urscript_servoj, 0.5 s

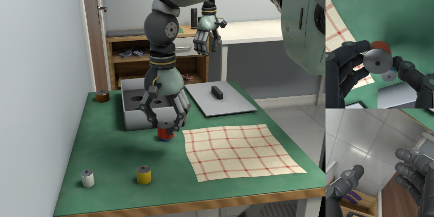R joints 150 66 -136 137 -81 21 112, 364 -329 114, 0 -1 -100, 75 66 0, 46, tips 0 -33 145, 23 31 146, 0 31 146, -23 31 146. L joints 126 46 -128 103 -74 21 -55, 530 308 92, 1 -1 -100, 96 -29 1, 40, tips 0 27 145, 23 -23 146, 0 -31 147, -23 -22 146. Torso joints 605. Base. Camera 496 1019 449, 5 -91 -41, -100 -3 -4
servoj([2.6127, 1.1478, -2.3813, 2.3957, -1.4220, 0.3730, 1.9579]) # right
rq_move(161) # right
set_thumb([0.000, -0.033, 0.145]) # right
set_index([0.023, 0.031, 0.146]) # right
set_middle([0.000, 0.031, 0.146]) # right
set_ring([-0.023, 0.031, 0.146]) # right
servoj([2.2025, 0.8069, -2.2313, 1.7928, -1.2892, 0.3719, -0.9679]) # left
rq_move(175) # left
set_thumb([0.000, 0.027, 0.145]) # left
set_index([0.023, -0.023, 0.146]) # left
set_middle([0.000, -0.031, 0.147]) # left
set_ring([-0.023, -0.022, 0.146]) # left
set_torso([0.605])
set_base([0.000, 0.000, 0.0000])

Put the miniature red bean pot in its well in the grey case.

servoj([2.6173, 1.1476, -2.3792, 2.3953, -1.4252, 0.3790, 1.9571]) # right
rq_move(160) # right
set_index([0.023, 0.031, 0.147]) # right
set_middle([0.000, 0.031, 0.147]) # right
set_ring([-0.023, 0.031, 0.147]) # right
servoj([2.1292, 0.5347, -2.1116, 1.6635, -1.2731, 0.4414, -0.1498]) # left
rq_move(203) # left
set_thumb([0.000, 0.028, 0.145]) # left
set_index([0.023, -0.025, 0.147]) # left
set_middle([0.000, -0.025, 0.146]) # left
set_ring([-0.023, -0.024, 0.147]) # left
set_torso([0.603])
set_base([0.000, 0.000, 0.0001])
